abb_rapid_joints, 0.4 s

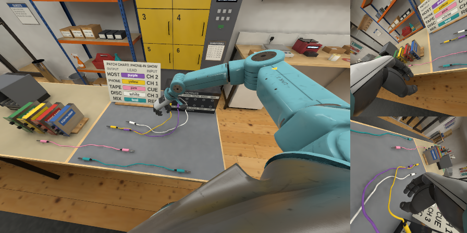R joints 93 42 -111 89 86 -36 -27, 545 -197 969, 22 -23 -95, 35 93 -15, 24, tips 15 27 124, 24 66 125, 7 67 125. L joints 21 55 10 123 55 -98 21, 428 398 1123, 0 0 -100, -100 0 0, 24, tips 15 -28 124, 24 -67 126, 7 -66 125. Torso joints 395. Base. Head -28 48. Camera 110 -37 1449, 59 -31 -75, -47 -88 0
T_ROB_R: MoveAbsJ [92.5,42.3,-111.3,89.4,86.3,-35.7,-26.6], vmax, fine, tool0;
T_ROB_R: g_MoveTo 24.2;
T_ROB_R: Set_thumb [14.9,27.3,124.2];
T_ROB_R: Set_index [24.1,66.4,125.3];
T_ROB_R: Set_middle [6.6,66.6,125.0];
T_ROB_L: MoveAbsJ [21.0,54.7,10.4,122.6,55.4,-97.6,20.7], vmax, fine, tool0;
T_ROB_L: g_MoveTo 23.8;
T_ROB_L: Set_thumb [15.2,-27.7,124.3];
T_ROB_L: Set_index [23.7,-66.7,125.7];
T_ROB_L: Set_middle [6.8,-66.2,125.2];
Set_torso [395.1];
Set_base [0.0,0.0,0.0];
Set_head [-28.0,48.4];

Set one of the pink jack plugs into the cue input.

T_ROB_R: MoveAbsJ [89.2,34.0,-107.3,95.7,57.2,-47.9,31.0], vmax, fine, tool0;
T_ROB_R: g_MoveTo 24.4;
T_ROB_R: Set_thumb [15.4,26.8,123.9];
T_ROB_R: Set_index [24.2,66.9,125.4];
T_ROB_R: Set_middle [6.6,67.1,125.1];
T_ROB_L: MoveAbsJ [21.1,54.7,10.4,122.5,55.4,-97.6,20.7], vmax, fine, tool0;
T_ROB_L: g_MoveTo 24.1;
T_ROB_L: Set_thumb [15.3,-27.4,124.4];
T_ROB_L: Set_index [23.8,-66.8,125.5];
T_ROB_L: Set_middle [6.9,-66.3,125.3];
Set_base [0.1,0.0,0.0];
